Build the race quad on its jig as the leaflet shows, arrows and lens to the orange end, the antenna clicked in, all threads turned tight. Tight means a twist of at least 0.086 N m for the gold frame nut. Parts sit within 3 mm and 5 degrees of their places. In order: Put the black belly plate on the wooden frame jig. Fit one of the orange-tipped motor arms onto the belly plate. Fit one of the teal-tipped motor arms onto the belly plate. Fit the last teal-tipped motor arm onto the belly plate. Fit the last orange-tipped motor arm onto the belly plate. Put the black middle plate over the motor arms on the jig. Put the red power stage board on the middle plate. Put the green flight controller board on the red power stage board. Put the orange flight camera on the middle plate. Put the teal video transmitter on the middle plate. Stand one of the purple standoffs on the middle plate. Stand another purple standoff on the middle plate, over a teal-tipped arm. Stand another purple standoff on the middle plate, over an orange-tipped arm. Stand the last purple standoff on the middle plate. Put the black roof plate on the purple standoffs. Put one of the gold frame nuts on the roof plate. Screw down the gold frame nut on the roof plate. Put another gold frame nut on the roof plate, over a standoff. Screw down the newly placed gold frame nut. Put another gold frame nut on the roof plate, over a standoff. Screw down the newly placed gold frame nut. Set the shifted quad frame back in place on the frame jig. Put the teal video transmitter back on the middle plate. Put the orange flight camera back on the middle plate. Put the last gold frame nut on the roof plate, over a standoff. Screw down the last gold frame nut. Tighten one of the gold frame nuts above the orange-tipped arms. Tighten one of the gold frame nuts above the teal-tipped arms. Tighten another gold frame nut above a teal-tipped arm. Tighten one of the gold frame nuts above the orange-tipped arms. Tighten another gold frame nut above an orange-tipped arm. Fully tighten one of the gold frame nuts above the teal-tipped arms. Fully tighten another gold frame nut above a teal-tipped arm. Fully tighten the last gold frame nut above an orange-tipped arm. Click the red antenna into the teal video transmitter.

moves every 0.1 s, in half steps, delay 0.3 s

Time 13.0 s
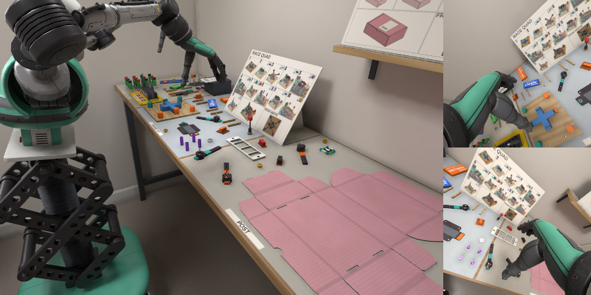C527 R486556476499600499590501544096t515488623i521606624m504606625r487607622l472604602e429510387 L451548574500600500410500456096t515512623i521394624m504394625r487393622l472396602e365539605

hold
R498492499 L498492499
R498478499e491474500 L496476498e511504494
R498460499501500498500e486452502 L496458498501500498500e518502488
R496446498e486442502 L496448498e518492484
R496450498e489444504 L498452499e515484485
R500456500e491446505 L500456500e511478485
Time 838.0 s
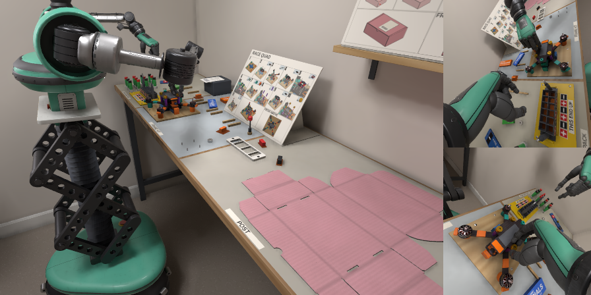C527 R450597576500600500424500565014t515532624i524561626m506561625r491540566l479539559e470546480 L411573634500600500407500538021t515478625i515428625m506456575r490460566l479461560e309522625

R500502500500516500500t500502499i500498499r499500500e504492488
R498502499500536500500t500505498i500497499
R500502500500558500500t501510497i499495498m500496498r500500498l500501498
R500502500500578500500t502516495i498492498m500493497r500500497l501500497
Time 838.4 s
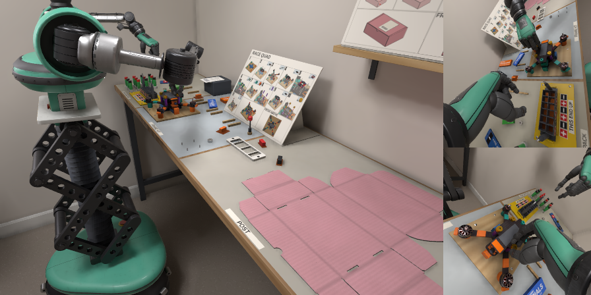C527 R450597576500600500425500566008t515535625i524557625m506558625r490540566l479539559e470546480 L411573634500600500407500538021t515478625i515428625m506456575r490460566l479461560e309522625

R500500500500586500500t502515495i498493498l501500497
R498500499500586500500r500500497l501500497e502502479
R499500502500578500500t506515495m499492496r500500497
R503500504502564501500t503514495i499494498m499489495l500500498
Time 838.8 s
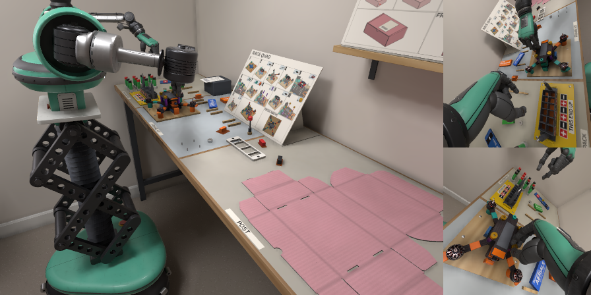C527 R450597576500600500463500593004t513537623i524554625m506558625r490540564l479539557e472543473 L411573634500600500407500538021t515478625i515428625m506456575r490460566l479461560e309522625

R503498504503542499500t501512496m500492497r500501497l500500498
R504498502501520498500
Rt498509497i500500499m500494497r500501497l500501498
Rt498506498i500501501m500495498r500501497
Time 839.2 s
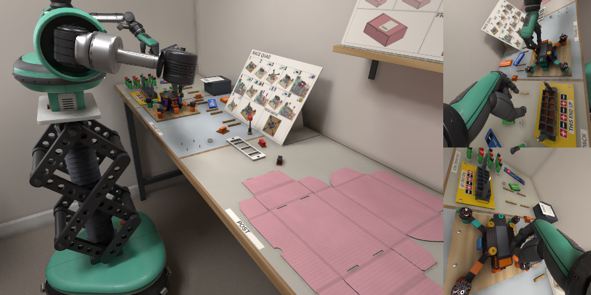C527 R449597576500600500513500599000t518542623i522549623m506557625r490540561l480539554e472544470 L410573634500600500407500538021t515478625i515428625m506456575r490460566l479461560e309522625

Rt497503499i501503501m500496498
Rt499502499i500501500m500498499r500501500
Rt499500500i500500499m500501500r500499503l500499501
Rt500499500i499500499
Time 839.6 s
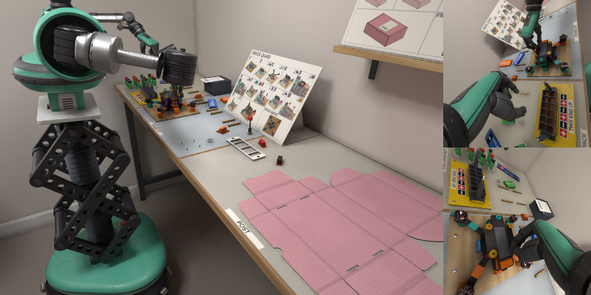C527 R449597576500600501518499598000t518542623i523549624m506557625r490542557l479540552e471544470 L410573634500600500407500538021t515478625i515428625m506456575r490460566l479461560e309522625

Rt498496500i500504500m500503500r500499503l500499502
Rt498495500i500506501m500504500l500500502
Rt497493501i501509502m500505500r500499503l501500504
Rt497494501i500508502r500499504l501500504
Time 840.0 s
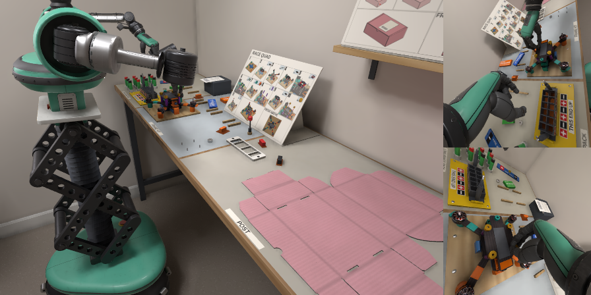C527 R450597576500600501518499598001t520539623i523551623m506559625r490541559l479539553e471544471 L410573634500600500407500538021t515478625i515428625m506456575r490460566l479461560e309522625

Rt497495501i500506501m500502500r500500504l501500504
Ri500504500r500500503
hold
Rt499498500
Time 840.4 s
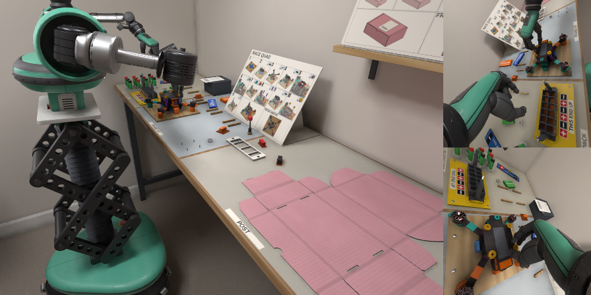C527 R450597576500600501518499598015t517533624i523561625m506564625r490540564l479539558e471544471 L411573634500600500407500538021t515478625i515428625m506456575r490460566l479461560e309522625

R501500498
R500498500
hold
hold
hold
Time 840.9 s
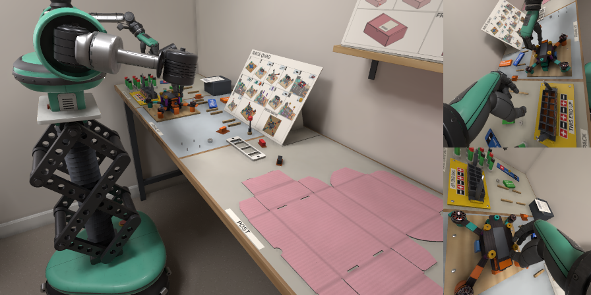C527 R450596576500600500518500598019t515530624i523564625m506564625r490540566l479539559e472544471 L411573634500600500407500538021t515478625i515428625m506456575r490460566l479461560e309522625

R500498500500482500500t500499500i500501500m500501500
R501500498500458500500
R501500498498436499500
R501500498499420502500t500499500
R500498500499410502500
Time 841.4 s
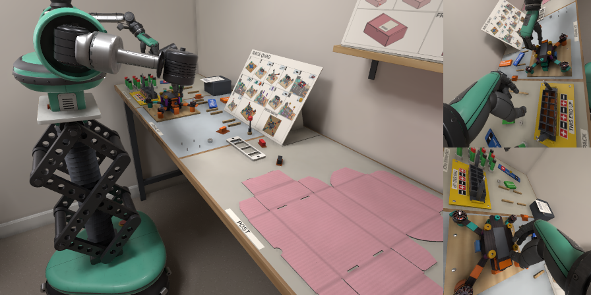C527 R450596576500600500513500599020t515529624i523564625m506564625r490540566l479539559e472544470 L411573634500600500407500538021t515478625i515428625m506456575r490460566l479461560e309522625

R500498500500408500500
R499498502502422501500
R499498502502442501500
R498500499500468500500
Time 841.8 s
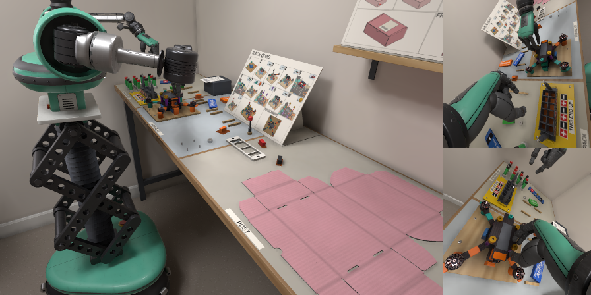C527 R450596576500600499459501591022t515528624i523565625m506565625r490540566l479539559e472543472 L411573634500600500407500538021t515478625i515428625m506456575r490460566l479461560e309522625

R499502497
hold
R501500498500500500500
R500500500
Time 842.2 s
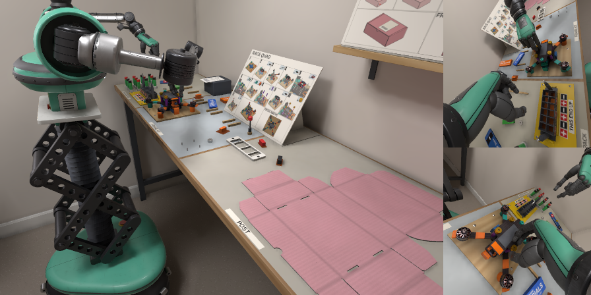C527 R450596576500600500424500565022t515528624i523565625m506565625r490540566l479539559e470546480 L411573634500600500407500538021t515478625i515428625m506456575r490460566l479461560e309522625

hold
Rt500502500i500499500m500498500
R500500500t500505500i500496500m500495500
R502502501m500495500
Rt500504500i500496500m500495500
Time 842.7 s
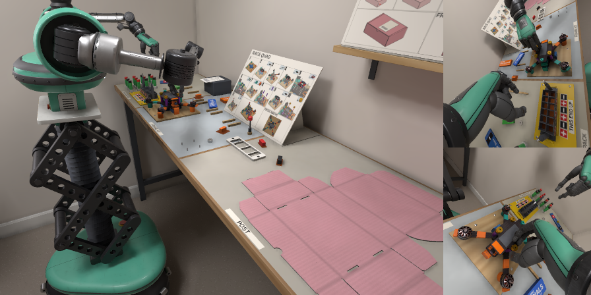C527 R450597576500600500424500565022t515528624i523565625m506565625r490540566l479539559e470546480 L411573634500600500407500538021t515478625i515428625m506456575r490460566l479461560e309522625

Rt500504500i500496500m500496500
Rt500505500i500496500m500497500
R500502500500502500500t500502500i500499500m500499500
R500502500500518500500t501508497i499497499m500496498r500500499
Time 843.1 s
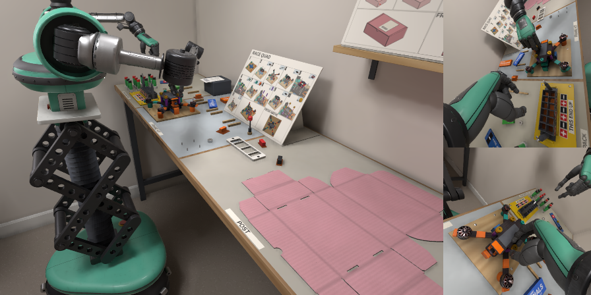C527 R450597576500600500424500565014t515532624i524562625m506560625r490540566l479539559e470546480 L411573634500600500407500538021t515478625i515428625m506456575r490460566l479461560e309522625

R498502499500538500500t501515495i499494498m500493497r500500497l500500498e508488472
R498502499500560500500t502518493i499492497m499491496l501500497
R500500500500578500500t502516495r500500497
R498500499500588500500t504516495r500500497l501501497e505492464
